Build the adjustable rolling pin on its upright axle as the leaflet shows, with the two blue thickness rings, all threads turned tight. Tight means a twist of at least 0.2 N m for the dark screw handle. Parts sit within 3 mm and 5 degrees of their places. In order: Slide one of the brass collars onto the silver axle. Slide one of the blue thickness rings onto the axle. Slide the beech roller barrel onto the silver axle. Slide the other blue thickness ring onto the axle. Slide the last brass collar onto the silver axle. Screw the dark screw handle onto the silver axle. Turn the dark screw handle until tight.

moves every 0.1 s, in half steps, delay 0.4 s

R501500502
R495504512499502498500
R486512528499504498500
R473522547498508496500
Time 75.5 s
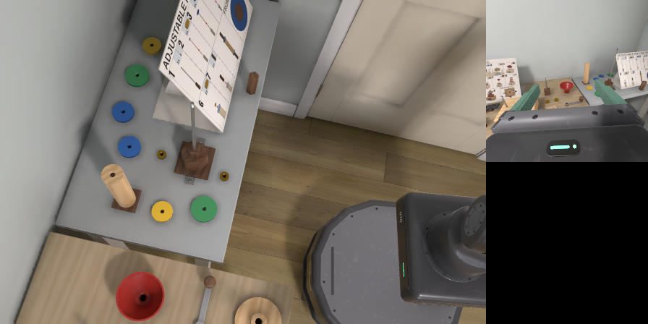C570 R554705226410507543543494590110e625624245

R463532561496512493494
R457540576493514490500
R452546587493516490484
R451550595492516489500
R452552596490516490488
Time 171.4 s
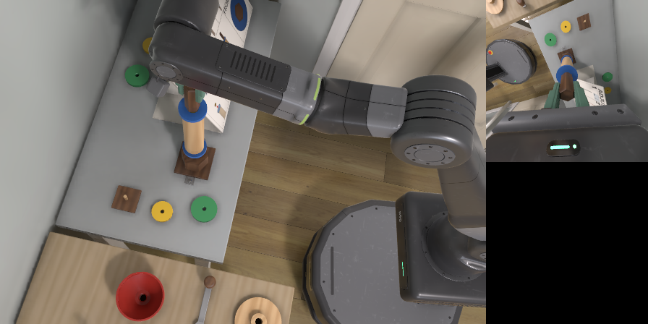C570 R489695353500600500413500550025e574637316

R502498499500546500500
R502498499501530502500
hold
R502498499500506500504
hold
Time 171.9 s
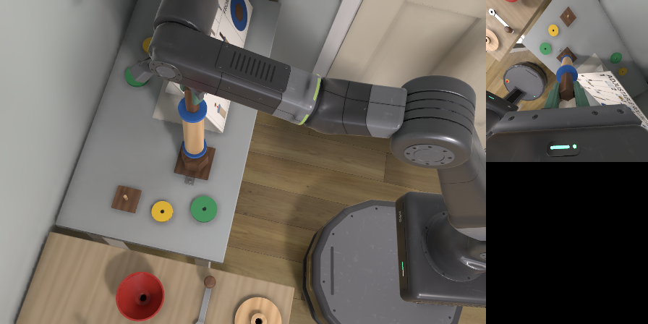C570 R489695353500600500441500581026e574637316

hold
hold
hold
R503498501501502502540
R503498501501502502540
R502498499500502500522
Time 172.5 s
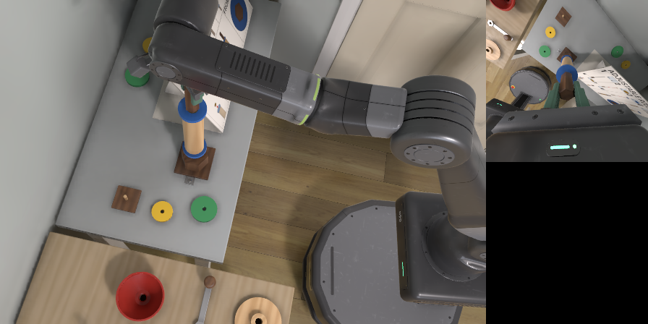C570 R489695353500600500444500583026e574637315

hold
R501492497
R504476498
R504458498
R504444498
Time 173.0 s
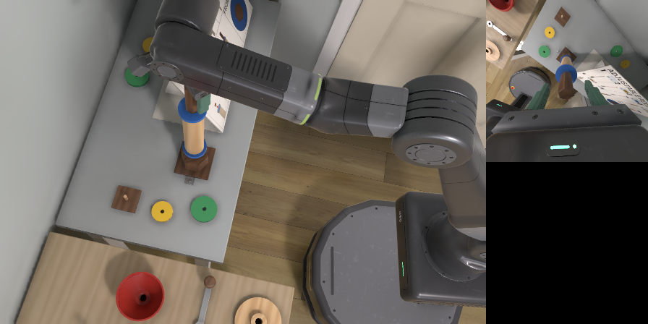C570 R489695353500600500445500584070e574637316

R509432495
R519424492
R531426490
R543434486
R545448482
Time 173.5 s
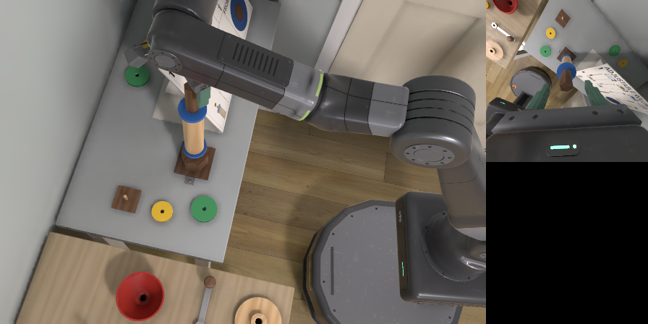C570 R489685353500600500445500584070e574637315

R542464484
R528480489
R513492495
hold
hold
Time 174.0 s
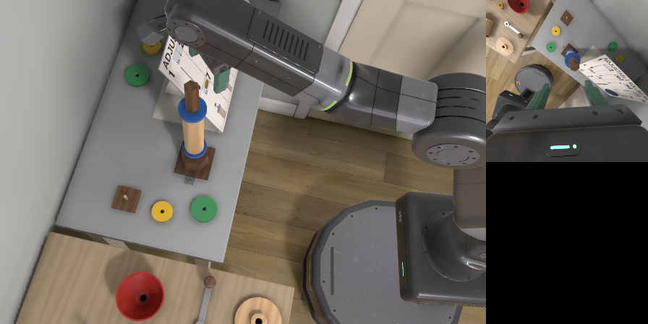C570 R498667350500600501445499584070e582630313

hold
hold
hold
hold
hold
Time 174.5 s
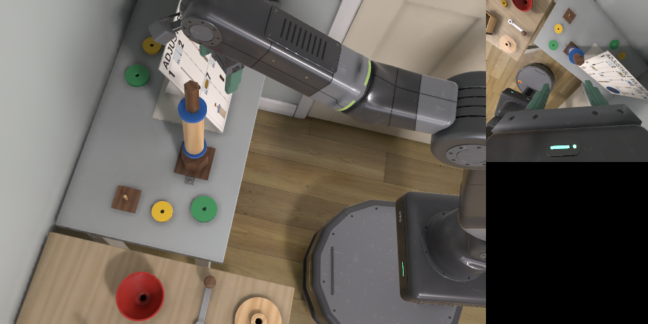C570 R500666349500600500445500584070e583629313

hold
hold
hold
hold
hold
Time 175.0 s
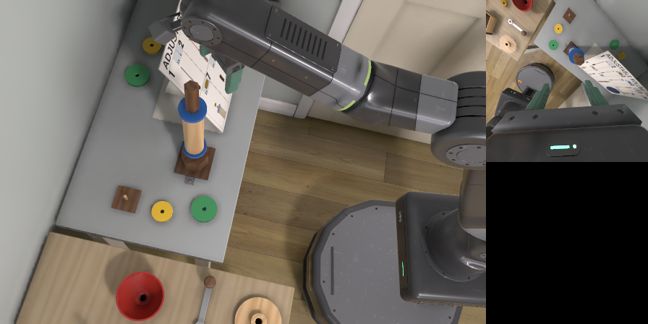C570 R501666349500600500445500584070e583629313

hold
hold
hold
hold
hold
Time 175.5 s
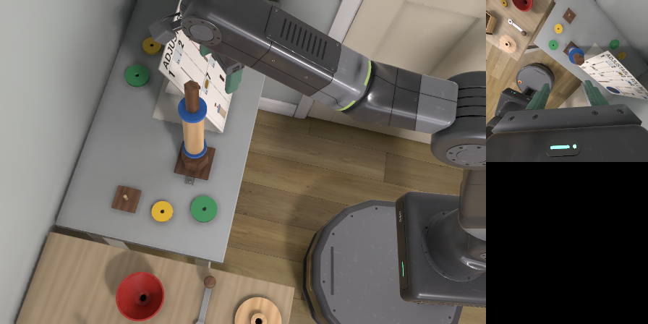C570 R501666349500600500445500584070e583629313

done
